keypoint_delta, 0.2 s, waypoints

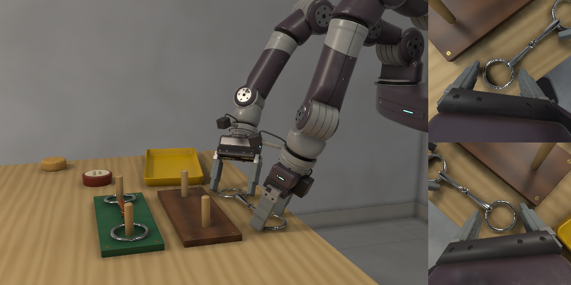R 40 364 1135, -20 87 -46, -91 1 42, 84. L 105 364 957, -36 91 22, 51 0 86, 84. Camera 1163, 0 22 98, 100 1 0

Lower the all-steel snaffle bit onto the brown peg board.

R500502499477500511524499489 L500501501486501476512500521
